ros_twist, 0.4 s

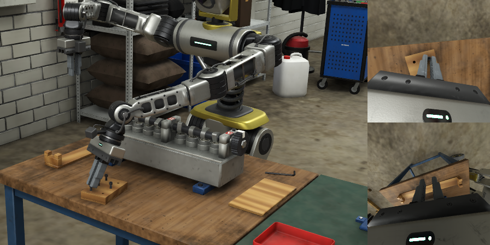R 390 -350 227, 0 0 -100, -100 0 0, 18. L 695 106 45, 43 -8 -90, -18 -98 0, 9. Base. Camera 1694 1295 738, -72 -62 -31, -66 75 4

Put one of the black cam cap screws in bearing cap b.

right_twist: {linear: {x: 0.000, y: 0.000, z: 0.000}, angular: {x: 0.00, y: 0.00, z: 0.00}}
right_gripper: {position: 0.018}
left_twist: {linear: {x: -0.007, y: 0.000, z: 0.085}, angular: {x: 0.00, y: 0.00, z: 0.00}}
left_gripper: {position: 0.000}
cmd_vel: {linear: {x: 0.000, y: 0.000}, angular: {z: 0.000}}
